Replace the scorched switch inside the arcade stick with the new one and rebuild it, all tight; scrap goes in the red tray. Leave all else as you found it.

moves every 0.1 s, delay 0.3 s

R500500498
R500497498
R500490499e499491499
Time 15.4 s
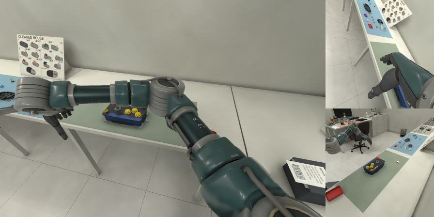C541 R406598337501600500445500584096t515488623i521606624m504606625r487607622l472604602e501559331 E467541

R500481499e500481500
R499475498e499475499
R500472498e498474499
R500470499e498474499
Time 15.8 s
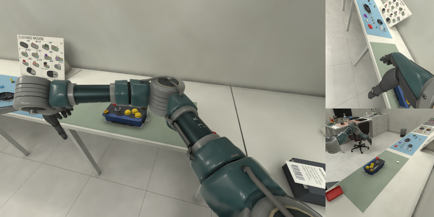C541 R406598337501600500445500584096t515488623i521606624m504606625r487607622l472604602e501560331 E467541

R500473499e500475500
R500479499e499479499
R500486499e500484500
hold
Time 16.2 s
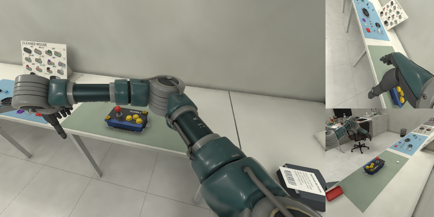C541 R406597337501600500445500584096t515488623i521606624m504606625r487607622l472604602e501560331 E467541

hold
hold
hold
hold
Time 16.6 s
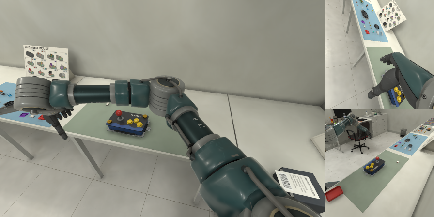C540 R406598337501600500445500584096t515488623i521606624m504606625r487607622l472604602e501559331 E467541

B501501499
B503504495
B508510489
B514517481
B521524473
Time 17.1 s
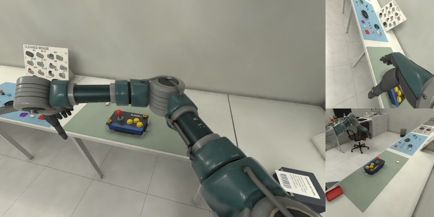C541 R406598337500600500445500584096t515488623i521606624m504606625r487607622l472604602e501559331 E467541

B526530466
B531535460
B535539455
R500499498 B539544449
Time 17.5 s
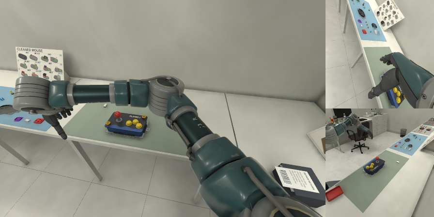C540 R405598337500600500445500584096t515488623i521606624m504606625r487607622l472604602e500559331 E467541

B543547445
B546550441
B548552438
B549554436
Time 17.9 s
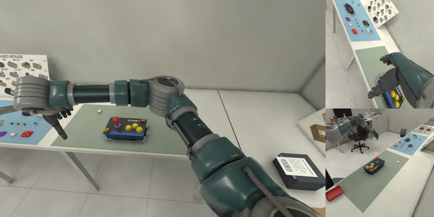C540 R406598337500600500445500584096t515488623i521606624m504606625r487607622l472604602e500559331 E467541

B551555435
B551555435
B550555435
B549553437
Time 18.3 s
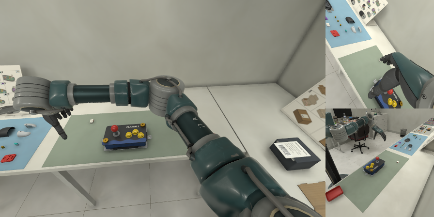C540 R406598337501600500445500584096t515488623i521606624m504606625r487607622l472604602e501559331 E467541

B547551439
B545548443
B541545447
B537542452
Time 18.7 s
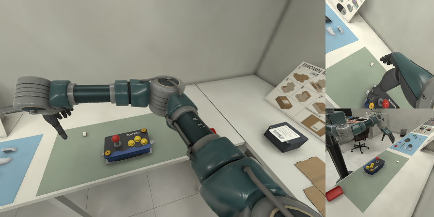C540 R406598337501600500445500584096t515488623i521606624m504606625r487607622l472604602e501559331 E467541

B532537457
B527532463
B522526470
B517520477
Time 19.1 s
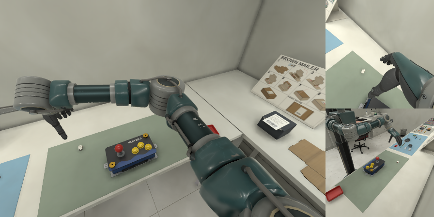C541 R406598336501600500445500584096t515488623i521606624m504606625r487607622l472604602e502559331 E467541

B512514484
B506507492
hold
hold
